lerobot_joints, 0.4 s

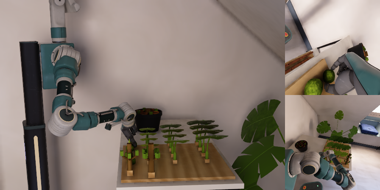R joints -23 47 0 121 74 -58 -86, 351 -198 34, 40 1 -92, -1 100 1, 25, tips 15 19 125, 16 74 125, 6 44 75, -10 40 66, -21 39 60. Torso joints 738. Base. Camera -196 -1810 594, 35 92 -19, 93 -36 -2
{"j1.pos": -23.1, "j2.pos": 46.9, "j3.pos": -0.4, "j4.pos": 121.3, "j5.pos": 73.7, "j6.pos": -58.0, "j7.pos": -85.7, "grip.pos": 26, "thumb_x.pos": 15.2, "thumb_y.pos": 19.1, "thumb_z.pos": 124.6, "index_x.pos": 15.5, "index_y.pos": 73.9, "index_z.pos": 125.4, "middle_x.pos": 6.0, "middle_y.pos": 43.6, "middle_z.pos": 74.5, "ring_x.pos": -9.7, "ring_y.pos": 40.1, "ring_z.pos": 65.8, "little_x.pos": -21.5, "little_y.pos": 39.0, "little_z.pos": 59.9, "t1.pos": 737.7, "forward.pos": 0.0, "left.pos": 0.0, "turn_left.pos": 0.0}

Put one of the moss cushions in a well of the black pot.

{"j1.pos": -23.1, "j2.pos": 47.0, "j3.pos": -0.4, "j4.pos": 121.3, "j5.pos": 73.7, "j6.pos": -58.0, "j7.pos": -85.7, "grip.pos": 5, "thumb_x.pos": 15.3, "thumb_y.pos": 29.1, "thumb_z.pos": 122.9, "index_x.pos": 15.5, "index_y.pos": 62.7, "index_z.pos": 123.8, "middle_x.pos": 6.0, "middle_y.pos": 43.6, "middle_z.pos": 71.5, "ring_x.pos": -9.7, "ring_y.pos": 40.1, "ring_z.pos": 62.8, "little_x.pos": -20.5, "little_y.pos": 39.0, "little_z.pos": 56.9, "t1.pos": 737.7, "forward.pos": 0.1, "left.pos": -0.2, "turn_left.pos": 0.0}
